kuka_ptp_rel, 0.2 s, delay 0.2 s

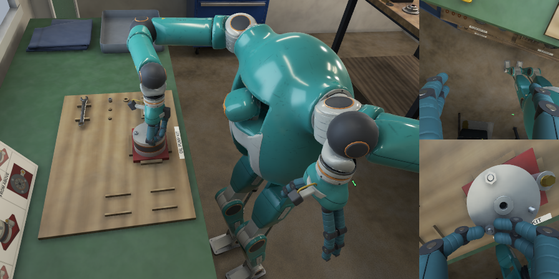R joints 83 52 -63 119 87 -94 -148, 383 -104 88, 0 1 -100, -62 -78 -1, 13, tips 0 -15 129, 12 14 131, -12 14 130. L joints 95 128 -61 134 -57 96 -59, 233 399 265, 1 0 -100, 0 -100 0, 126, tips 0 75 145, 12 -74 147, -12 -74 147. Torso joints 471. Base. Camera 602 619 822, -36 -62 -69, -90 43 7

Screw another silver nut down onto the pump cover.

R: GRIP(2.9)
